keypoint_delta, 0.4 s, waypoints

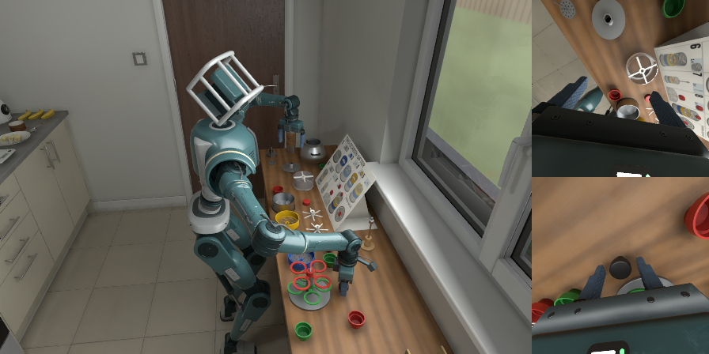R 251 1025 903, 0 100 0, -25 0 -97, 56. L 103 824 1643, 0 100 1, 83 1 -56, 110. Base. Camera 1057, -1 53 85, 100 3 0

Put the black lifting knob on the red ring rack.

R500505500494500476506500524 L500500500 B500500500
